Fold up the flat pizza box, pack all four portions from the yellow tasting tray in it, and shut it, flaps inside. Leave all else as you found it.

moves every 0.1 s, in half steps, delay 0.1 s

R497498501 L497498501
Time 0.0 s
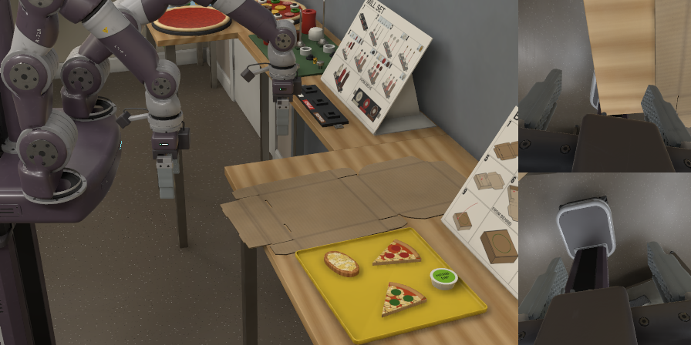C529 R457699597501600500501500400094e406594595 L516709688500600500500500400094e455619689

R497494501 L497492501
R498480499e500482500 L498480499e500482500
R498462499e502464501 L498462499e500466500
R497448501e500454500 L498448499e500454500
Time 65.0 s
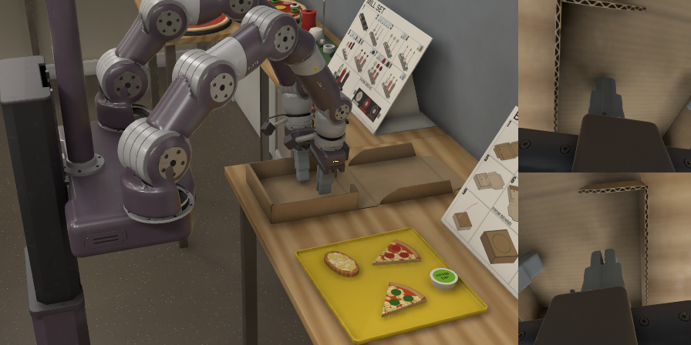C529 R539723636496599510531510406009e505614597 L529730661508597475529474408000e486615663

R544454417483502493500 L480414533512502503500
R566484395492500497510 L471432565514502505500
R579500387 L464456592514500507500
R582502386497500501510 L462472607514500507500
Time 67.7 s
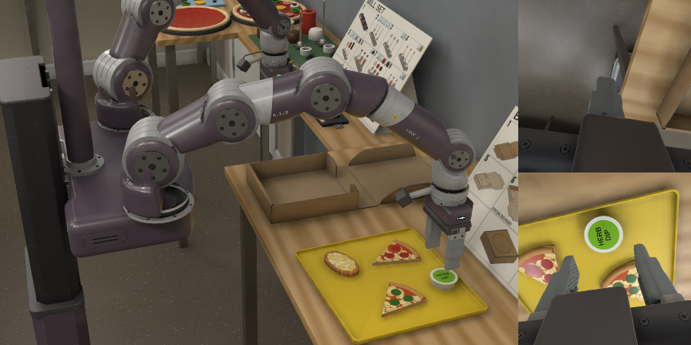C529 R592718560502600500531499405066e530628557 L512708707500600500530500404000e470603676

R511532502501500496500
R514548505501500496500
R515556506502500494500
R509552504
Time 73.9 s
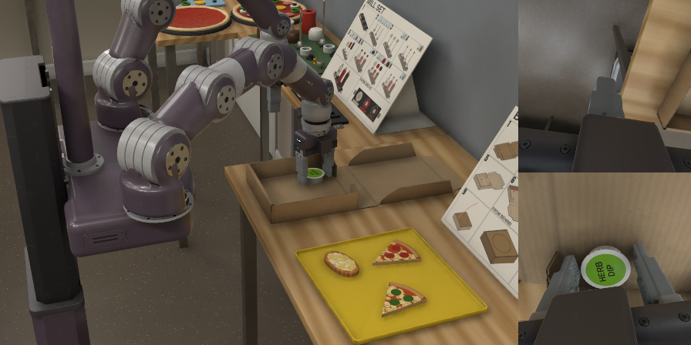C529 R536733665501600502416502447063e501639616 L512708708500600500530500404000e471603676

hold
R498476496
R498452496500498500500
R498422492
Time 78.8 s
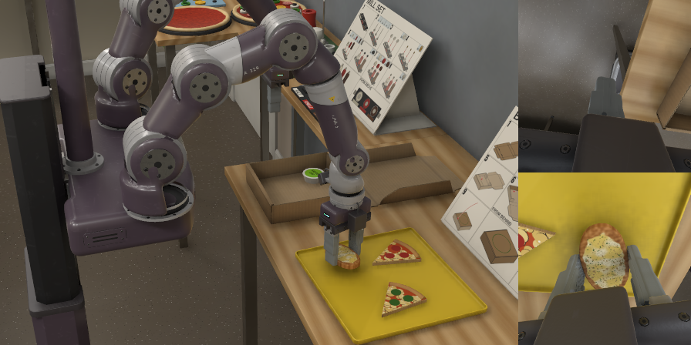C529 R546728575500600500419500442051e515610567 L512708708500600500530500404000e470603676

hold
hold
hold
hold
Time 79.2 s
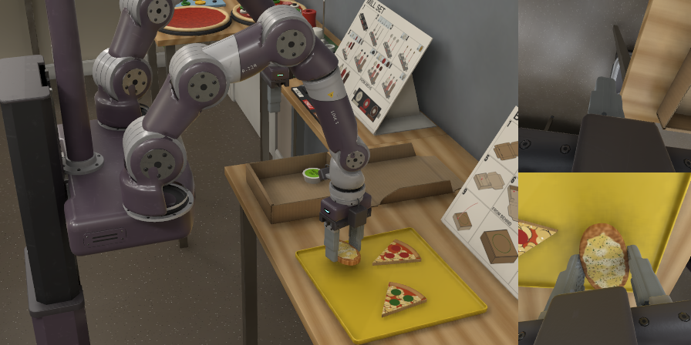C529 R546727575500600500419500442051e514608567 L512708708500600500530500404000e471603676

R496484509
R496468524501502498500
R496456548501504498500
R496454570502508501500
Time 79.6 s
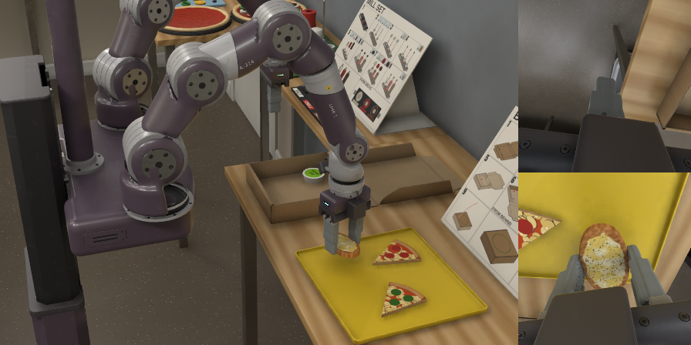C529 R546722580501600500418501443051e511605569 L512708707500600500530500404000e470603676

R497466594502512501500
R497484611500516500500
R494494619500518500500
R495496622502518501500
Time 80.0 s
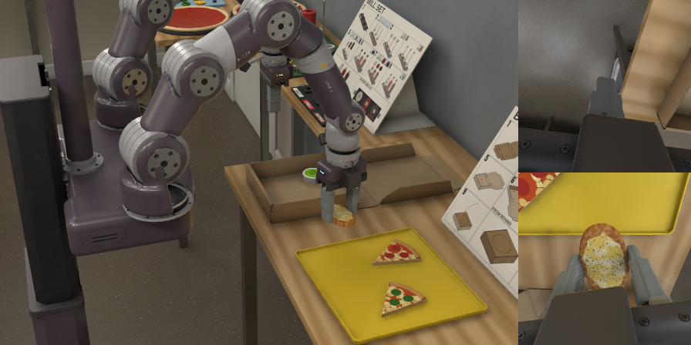C529 R545717599500600500413500450051e508604578 L512708708500600500530500404000e470603676

R493498621503516499500
R493498621503518499500
R494498619501518498500
R495504615501516498500
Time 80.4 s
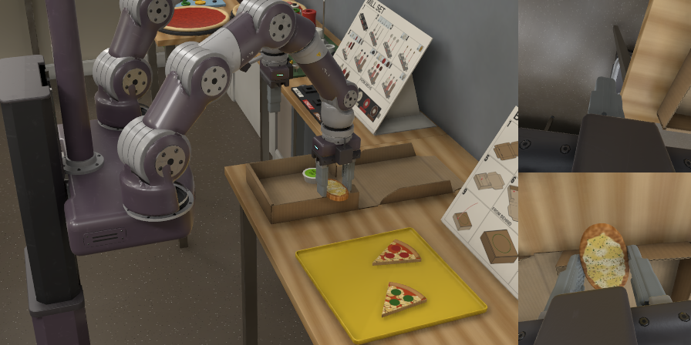C529 R544717624500600500408500462051e506610591 L512708708500600500530500404000e470603676

R496528589503512499500
R496554555503510499500
R499564523
R498562506
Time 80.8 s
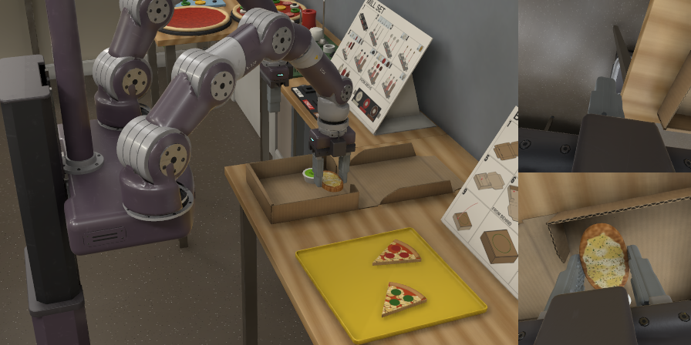C529 R543724641500600499405500470051e506620602 L512708708500600500530500404000e470603676

R498552499
R499538497503500499510
R499520497
hold
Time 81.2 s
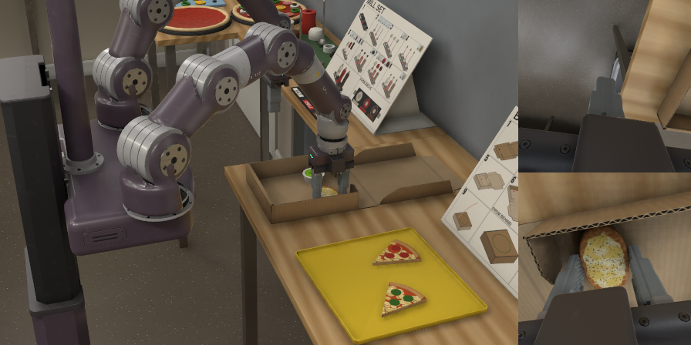C529 R543734641500600500405500470061e508628605 L512708708500600500530500404000e470603676

hold
hold
hold
R499480497
R499456497
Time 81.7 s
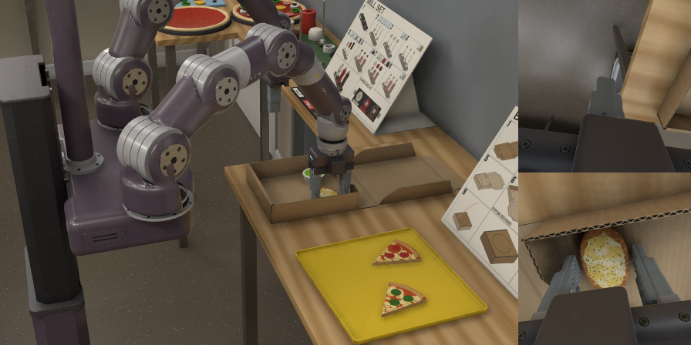C529 R544733641500600501405501470061e508628605 L512708708500600500530500404000e470603676

R499426494499500502500
R501414484497500501504
R517428446497508501500
R532460406499518502504
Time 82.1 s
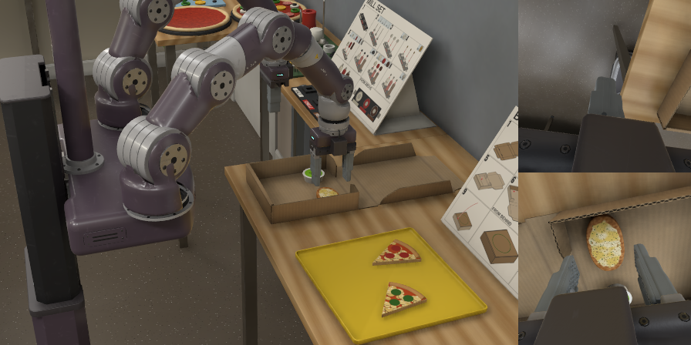C529 R544719639501600500405501470065e505619602 L512708708500600500530500404000e470603676

R542484381499522502500
R543496375500524500504
R542500374500524500500
R541500375500524500504
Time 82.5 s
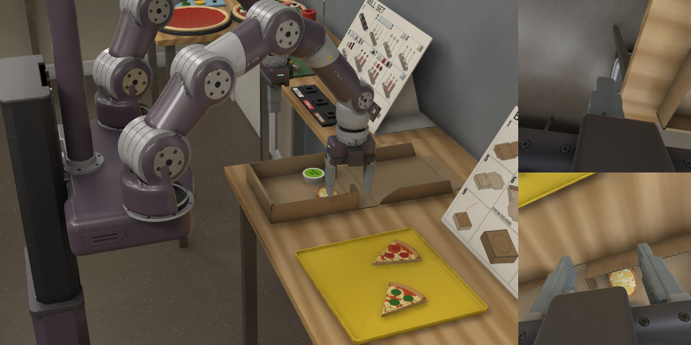C529 R553716615500600501401500486073e509612589 L512708708500600500530500404000e470603676

R542502377497524501500
R543502375497524501504
R545504373498524499500
R543504372498524499504
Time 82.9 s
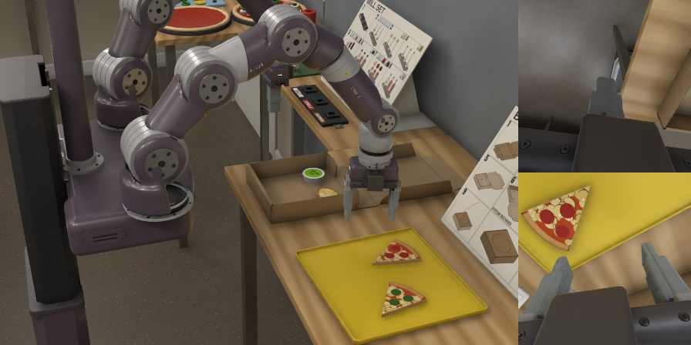C529 R563717587499600501400499505081e516610572 L512708708500600500530500404000e470603676

R542504374498524499500
R541502378498522499503
R538504386498522499500
R534504403498518499500
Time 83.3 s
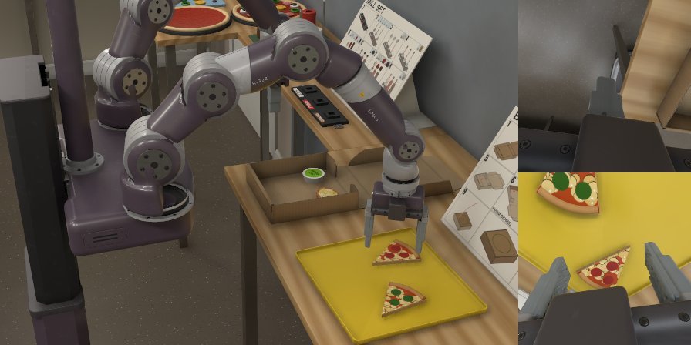C529 R571718565499600501402499519088e520612561 L512708707500600500530500404000e470603676

R526502426498514499500
R518500449498510499500
R506500473
hold
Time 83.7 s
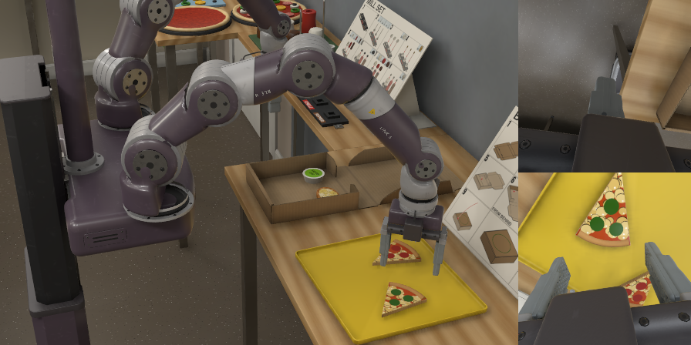C529 R576718551500600501404499529088e523616552 L512708707500600500530500404000e470603676

hold
hold
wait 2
R499498502
hold
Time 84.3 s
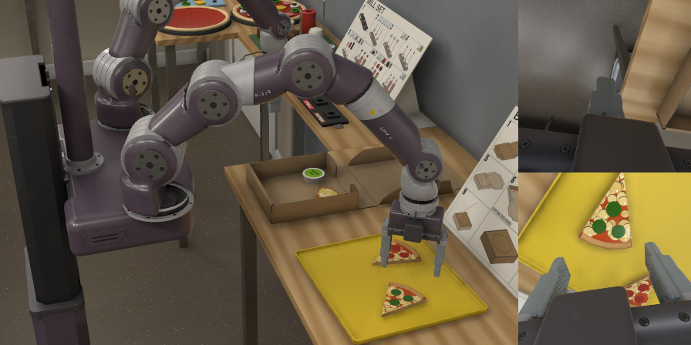C529 R576718551500600500404500528088e523616552 L512708707500600500530500404000e470603676

hold
hold
R496516492
R493536486500498500500
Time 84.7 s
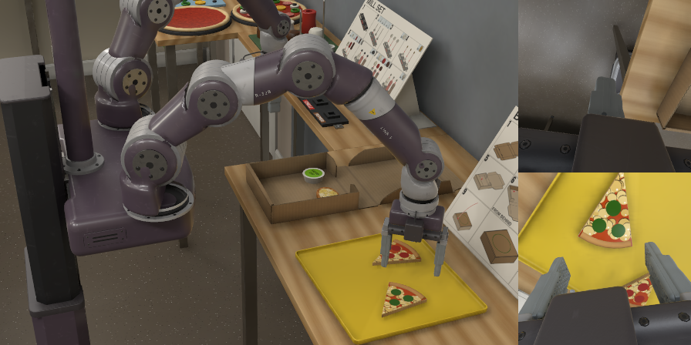C529 R576718551500600500404500528088e523616552 L512708707500600500530500404000e470603676

R492554483
R494560484498498499500
R495554489
R496538495
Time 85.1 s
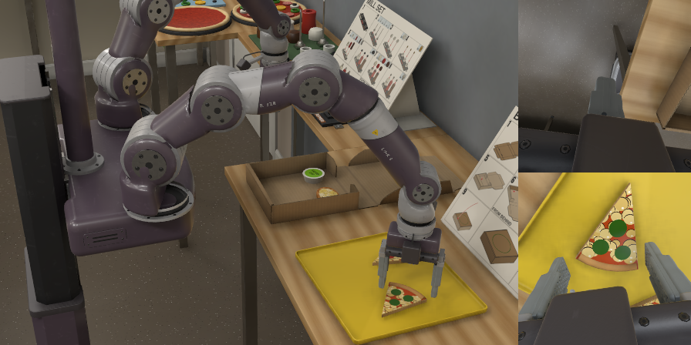C529 R575730548500600500404500527088e526622550 L512708707500600500530500404000e470603676

R496520499
R497506501
hold
R498498499500500500497
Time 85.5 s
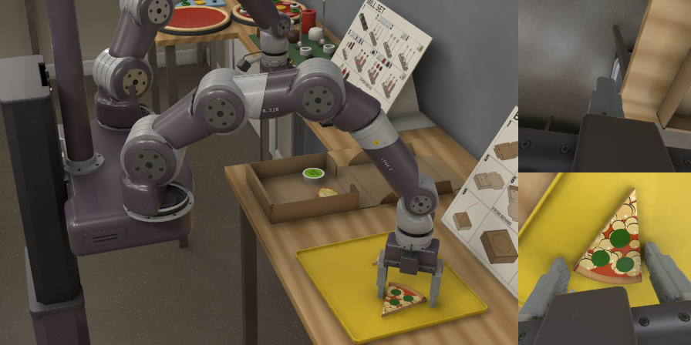C529 R575734547500600499404500527088e528626550 L512708707500600500530500404000e470603676

R498498499500500500496
hold
R497496501500500500497
R497498501
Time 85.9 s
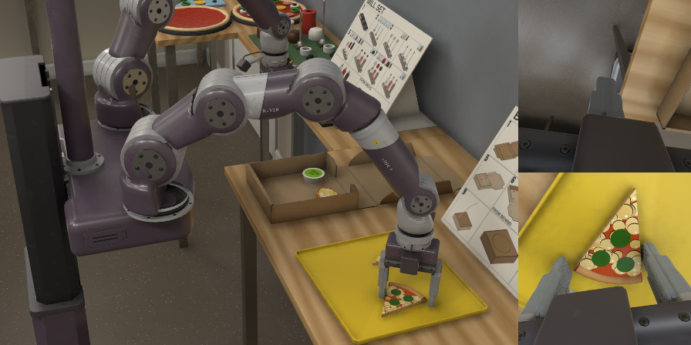C529 R575734547500600499404500527081e528626550 L512708707500600500530500404000e470603676

R498498499500500500497
hold
R498498499501500498497
hold
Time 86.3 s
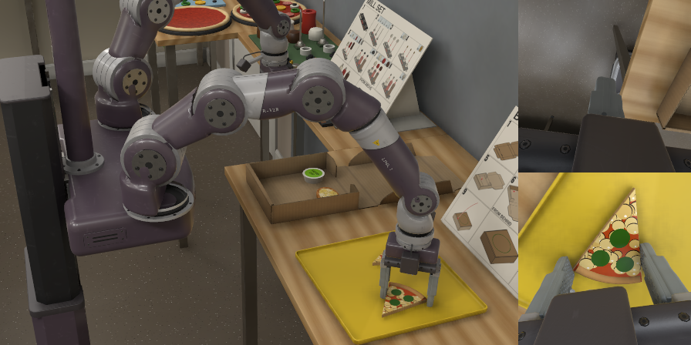C529 R575734547500600499404500527078e528626550 L512708707500600500530500404000e470603676

R497498501500500500500
R497496501
R500484500
R498470499
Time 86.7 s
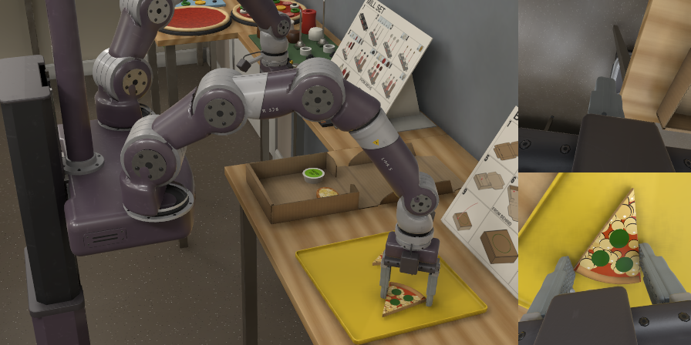C529 R575733547500600500404500527076e527625550 L512708707500600500530500404000e470603676

R497462501500500500497
R497466501500500500496
R498478499
hold
